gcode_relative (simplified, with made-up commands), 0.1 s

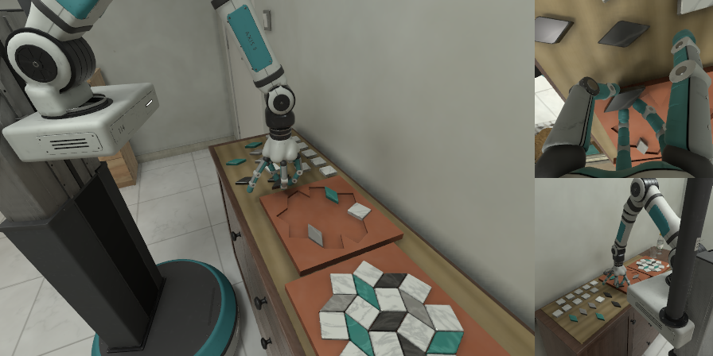R 531 29 868, 0 0 -100, 62 -78 0, 30, tips 0 -24 146, 97 -31 141, 13 18 146, -14 19 146, -98 -32 141. Base. Camera 486 -600 1315, 0 82 -57, 100 -4 -6

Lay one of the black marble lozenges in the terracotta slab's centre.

G91 G1 X10.2 Y-11.5 Z1.3 A0.1 B0.0 C6.0 S15.2
M100 (index) 0.3 -0.7 -0.9
M100 (little) 2.5 0.6 0.8
